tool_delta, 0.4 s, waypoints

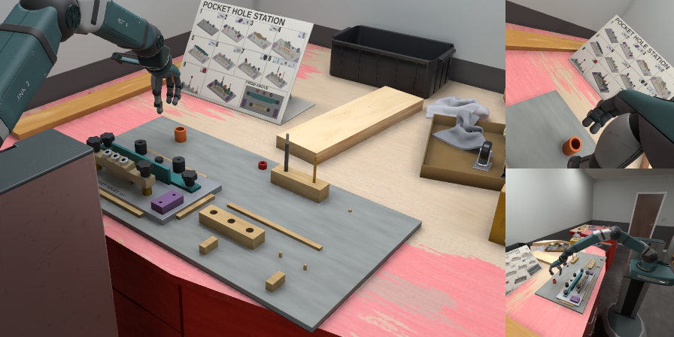R -213 647 1441, -5 100 2, 39 0 92, 45, tips 15 17 124, 24 77 125, 7 77 125. Base. Camera 779, 1 50 87, 100 -1 0

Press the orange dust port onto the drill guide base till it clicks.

R482535557500494494501t500500500i499499500m500500500 B500500500
